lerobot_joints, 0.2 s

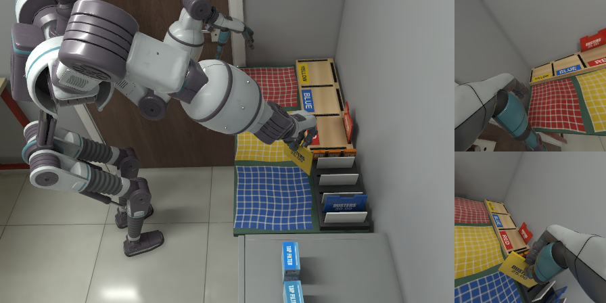R joints 14 136 -27 111 40 13 80, 627 -558 217, 10 3 -100, 97 24 10, 0, tips 22 45 153, 30 65 155, 6 66 155. L joints 55 -23 -16 122 -28 -115 1, 654 -28 202, 0 0 -100, -100 0 0, 119, tips 21 14 152, 30 -130 154, 6 -130 154. Torso joints 423. Base. Camera 192 -1179 1125, 20 59 -78, 91 -41 -8
{"right_j1.pos": 13.9, "right_j2.pos": 136.1, "right_j3.pos": -27.5, "right_j4.pos": 110.6, "right_j5.pos": 40.0, "right_j6.pos": 13.3, "right_j7.pos": 79.6, "right_grip.pos": 0, "right_thumb_x.pos": 21.7, "right_thumb_y.pos": 45.5, "right_thumb_z.pos": 152.7, "right_index_x.pos": 29.8, "right_index_y.pos": 65.3, "right_index_z.pos": 154.8, "right_middle_x.pos": 5.9, "right_middle_y.pos": 65.8, "right_middle_z.pos": 154.9, "left_j1.pos": 55.3, "left_j2.pos": -23.1, "left_j3.pos": -16.1, "left_j4.pos": 121.6, "left_j5.pos": -27.7, "left_j6.pos": -114.9, "left_j7.pos": 0.7, "left_grip.pos": 100, "left_thumb_x.pos": 21.4, "left_thumb_y.pos": 13.6, "left_thumb_z.pos": 151.9, "left_index_x.pos": 29.9, "left_index_y.pos": -129.6, "left_index_z.pos": 153.6, "left_middle_x.pos": 5.8, "left_middle_y.pos": -130.2, "left_middle_z.pos": 154.5, "t1.pos": 422.7, "forward.pos": 0.0, "left.pos": 0.0, "turn_left.pos": 0.0}

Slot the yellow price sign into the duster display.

{"right_j1.pos": 13.4, "right_j2.pos": 135.7, "right_j3.pos": -25.4, "right_j4.pos": 111.4, "right_j5.pos": 44.4, "right_j6.pos": 8.7, "right_j7.pos": 78.7, "right_grip.pos": 0, "right_thumb_x.pos": 23.8, "right_thumb_y.pos": 62.0, "right_thumb_z.pos": 146.9, "right_index_x.pos": 29.4, "right_index_y.pos": 54.3, "right_index_z.pos": 150.5, "right_middle_x.pos": 6.3, "right_middle_y.pos": 60.4, "right_middle_z.pos": 152.5, "left_j1.pos": 55.3, "left_j2.pos": -23.1, "left_j3.pos": -16.1, "left_j4.pos": 121.7, "left_j5.pos": -27.7, "left_j6.pos": -115.0, "left_j7.pos": 0.7, "left_grip.pos": 100, "left_thumb_x.pos": 21.4, "left_thumb_y.pos": 13.6, "left_thumb_z.pos": 151.9, "left_index_x.pos": 29.9, "left_index_y.pos": -129.6, "left_index_z.pos": 153.6, "left_middle_x.pos": 5.8, "left_middle_y.pos": -130.2, "left_middle_z.pos": 154.5, "t1.pos": 422.3, "forward.pos": 0.0, "left.pos": 0.0, "turn_left.pos": 0.0}
